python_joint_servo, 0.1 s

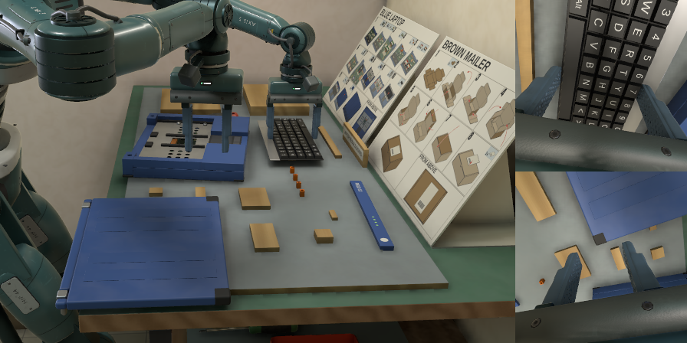R joints 78 75 -77 129 -92 93 -21, 343 -294 141, 0 0 -100, -96 27 0, 48. L joints 85 -2 -106 38 -80 76 -59, 595 29 39, 0 0 -100, -99 15 0, 88. Torso joints 417. Base. Camera 151 -1304 506, 25 90 -37, 97 -25 3
right.servo_j([1.361, 1.310, -1.351, 2.250, -1.604, 1.615, -0.363])
right.gripper.move(0.048)
left.servo_j([1.477, -0.030, -1.858, 0.671, -1.405, 1.318, -1.031])
left.gripper.move(0.088)
torso.move(0.417)
base.move(0.000, 0.000, 0.000)

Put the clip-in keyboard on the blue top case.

left.gripper.move(0.073)
